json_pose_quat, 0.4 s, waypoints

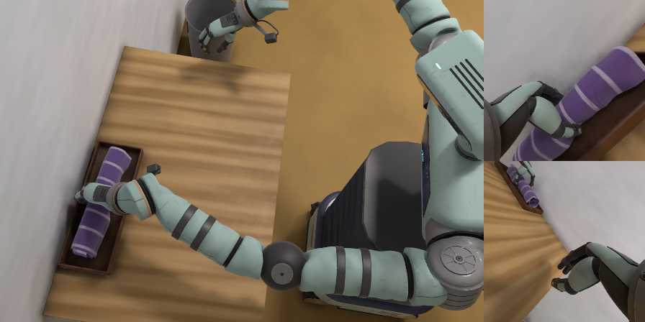R 663 -269 841, 20 8 -98, 92 34 21, 18, tips 13 24 104, 18 55 106, 3 55 105. L 844 159 795, 19 -1 -98, -98 4 -19, 38, tips 13 -11 105, 17 -60 105, 4 -61 106. Base. Camera 567 430 1762, -2 -40 -91, -98 -15 9
{"right": {"position": [0.663, -0.269, 0.841], "rotation": [0.059, 0.570, 0.815, 0.088], "gripper": 0.018, "thumb": [0.013, 0.024, 0.104], "index": [0.018, 0.055, 0.106], "middle": [0.003, 0.055, 0.105]}, "left": {"position": [0.844, 0.159, 0.795], "rotation": [0.064, -0.689, 0.719, -0.071], "gripper": 0.038, "thumb": [0.013, -0.011, 0.105], "index": [0.017, -0.060, 0.105], "middle": [0.004, -0.061, 0.106]}, "base": [0.000, 0.000, 0.000]}

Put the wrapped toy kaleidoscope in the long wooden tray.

{"right": {"thumb": [0.013, 0.023, 0.105]}, "left": {"position": [0.843, 0.159, 0.787], "rotation": [0.065, -0.689, 0.719, -0.071], "gripper": 0.023, "thumb": [0.013, -0.025, 0.103], "index": [0.018, -0.052, 0.103], "middle": [0.004, -0.056, 0.104]}}
